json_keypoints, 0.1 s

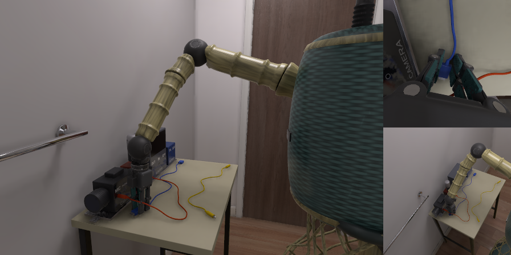R 703 3 19, 0 3 -100, -93 36 1, 23. Base. Camera 310 733 495, 25 -95 -20, -97 -26 0
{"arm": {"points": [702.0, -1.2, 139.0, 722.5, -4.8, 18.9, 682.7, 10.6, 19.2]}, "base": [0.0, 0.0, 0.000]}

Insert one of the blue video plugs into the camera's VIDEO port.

{"arm": {"points": [701.4, -15.9, 145.7, 711.3, -15.3, 25.7, 692.7, -8.0, 25.9]}}
